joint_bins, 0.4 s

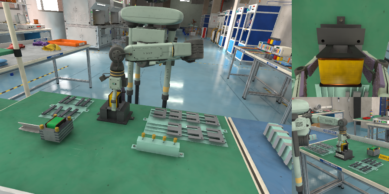R joints -55 107 84 126 73 85 18, 600 -69 71, 0 0 -100, -100 -1 0, 95. Torso joints 613. Base. Camera 1325 186 466, -90 -14 -42, -18 98 6

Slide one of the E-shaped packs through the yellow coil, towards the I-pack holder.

128 128 128 128 128 128 128 235 128 128 128 128
